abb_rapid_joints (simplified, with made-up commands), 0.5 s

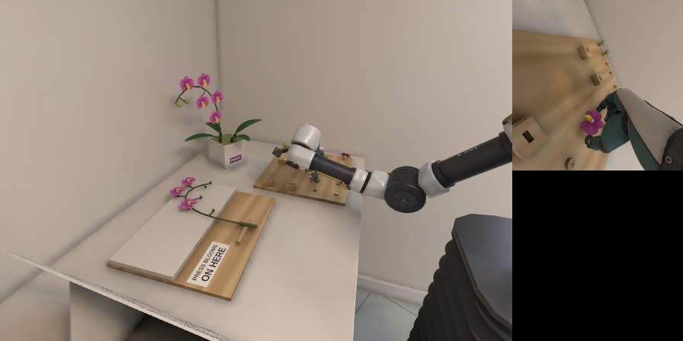R joints 39 13 66 -34 -101 51, 501 -460 838, -35 -13 -93, 29 -96 3, 34, tips 15 13 125, 15 80 126, 6 44 71, -10 40 64, -22 39 57. Torso joints 305. Base. Camera 392 485 1333, 30 -84 -46, -94 -34 2
MoveAbsJ [39.0,13.4,66.0,-33.5,-100.8,51.3], v10, fine, tool0;
g_MoveTo 33.6;
Set_thumb [14.9,13.3,124.7];
Set_index [14.7,80.1,125.9];
Set_middle [6.3,43.7,71.4];
Set_ring [-10.1,40.3,63.5];
Set_little [-21.7,39.0,57.5];
Set_torso [305.5];
Set_base [0.0,0.0,0.0];

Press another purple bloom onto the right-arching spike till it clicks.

MoveAbsJ [35.2,17.4,79.0,-22.7,-101.4,40.9], v150, fine, tool0;
g_MoveTo 30.3;
Set_thumb [14.9,15.7,124.6];
Set_index [15.7,77.1,124.9];
Set_middle [6.3,43.7,71.9];
Set_ring [-10.2,40.4,63.4];
Set_little [-21.4,39.0,57.3];
